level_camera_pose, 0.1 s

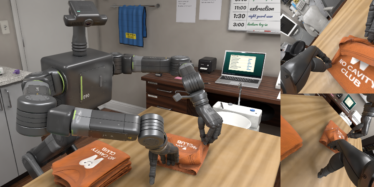R 53 519 694, -1 100 -3, 44 3 90, 96, tips 15 -12 123, 21 106 124, 4 106 125, -12 107 122, -27 101 104. L 239 496 839, -4 100 6, -61 -7 79, 0, tips 16 -39 125, 22 -51 126, 8 -50 127, -13 -47 122, -27 -49 109. Base. Camera 543, -1 34 94, 100 2 0
R513630424499600497544503590096t500500500i500500500m500500500r500500500l500500500 L560624460496600506439493579000t500500500i500500500m500500500r500500500l500500500 B500500500

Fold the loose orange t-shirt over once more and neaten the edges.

Rl499504499 L560624460496600505439493579000t504460478i496523488m497512493l499500500
